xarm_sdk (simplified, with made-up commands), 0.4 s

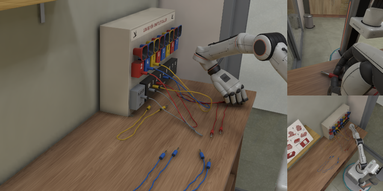R 441 -454 0, -26 -38 -89, -82 57 -1, 0, tips 25 51 154, 26 79 156, 9 61 97, -14 57 87, -30 57 78. Base. Camera 173 1243 684, 39 -84 -37, -90 -43 4
arm.set_servo_cartesian([440.9, -454.3, -0.3, -179.6, -27.6, -124.7])
arm.set_gripper_position(0)
arm.move_thumb(24.9, 51.0, 153.5)
arm.move_index(26.4, 79.2, 155.5)
arm.move_middle(9.1, 61.5, 97.0)
arm.move_ring(-13.9, 56.7, 87.2)
arm.move_little(-29.9, 56.8, 78.1)
base.move(0.0, 0.0, 0.0)

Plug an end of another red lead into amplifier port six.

arm.set_servo_cartesian([442.8, -454.5, 9.1, -179.7, -27.6, -121.4])
arm.set_gripper_position(2)
arm.move_thumb(24.7, 55.0, 152.9)
arm.move_index(26.5, 75.7, 155.1)
arm.move_middle(9.1, 62.0, 92.0)
arm.move_ring(-13.8, 57.8, 82.1)
arm.move_little(-30.2, 58.5, 73.3)
